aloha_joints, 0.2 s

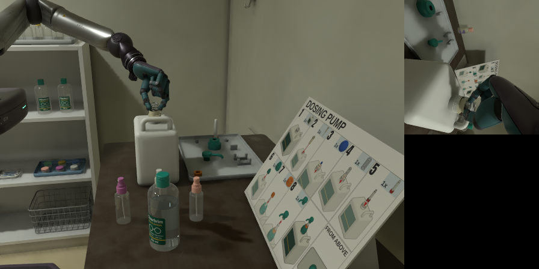R joints -77 69 -78 108 27 24 -7, 541 18 207, -4 -74 -67, 100 -5 0, 6, tips 15 33 124, 15 63 125, 7 45 63, -10 43 56, -22 42 51. Torso joints 669. Base. Camera 597 -959 475, 7 94 -34, 100 -8 1
[-1.335, 1.205, -1.368, 1.891, 0.467, 0.422, -0.116, 0.06, 0.015, 0.033, 0.124, 0.015, 0.063, 0.125, 0.007, 0.045, 0.063, -0.010, 0.043, 0.056, -0.022, 0.042, 0.051, 0.669, 0.000, 0.000, 0.000]

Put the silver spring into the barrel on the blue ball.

[-1.339, 1.203, -1.371, 1.892, 0.465, 0.425, -0.115, 0.08, 0.015, 0.031, 0.124, 0.015, 0.065, 0.125, 0.007, 0.045, 0.063, -0.011, 0.044, 0.055, -0.022, 0.042, 0.051, 0.669, 0.000, 0.000, 0.000]
